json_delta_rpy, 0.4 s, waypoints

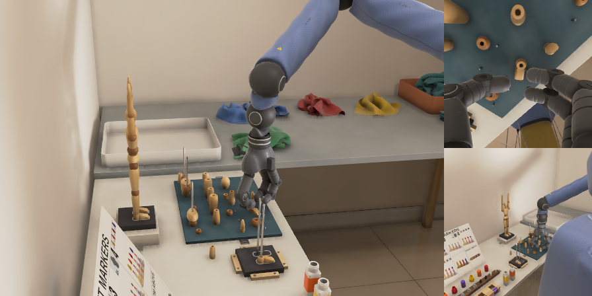R 685 -172 31, 0 1 -100, -46 -89 -1, 20, tips 0 -22 158, 15 21 160, -15 21 160. Camera 471 1027 709, 23 -89 -39, -97 -26 2

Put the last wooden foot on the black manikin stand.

{"arm": {"position": {"x": -1.3, "y": -5.8, "z": -3.9}, "rotation": {"roll": 0.0, "pitch": -0.1, "yaw": -0.4}, "thumb": {"thumb_x": 0.0, "thumb_y": -0.2, "thumb_z": 0.1}, "index": {"index_x": 0.0, "index_y": 0.1, "index_z": -0.1}, "middle": {"middle_x": 0.0, "middle_y": 0.1, "middle_z": -0.1}}}
